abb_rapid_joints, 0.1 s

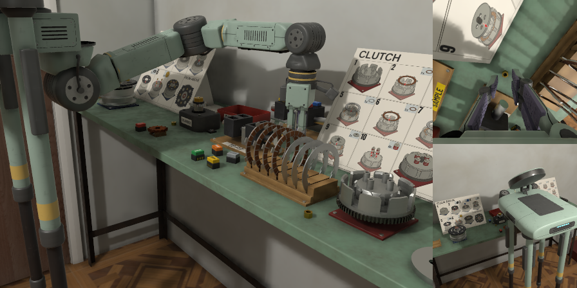R joints -1 109 91 86 72 90 -25, 636 -382 50, 0 0 -100, -86 -51 0, 27. Torso joints 591. Base. Camera -90 -1032 356, 57 76 -31, 81 -59 1
MoveAbsJ [-1.2,108.5,91.1,86.0,71.6,90.4,-25.1], vmax, fine, tool0;
g_MoveTo 27.2;
Set_torso [590.9];
Set_base [0.0,0.0,0.0];

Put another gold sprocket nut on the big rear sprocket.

MoveAbsJ [-1.7,107.0,92.2,87.2,72.8,88.5,-26.0], vmax, fine, tool0;
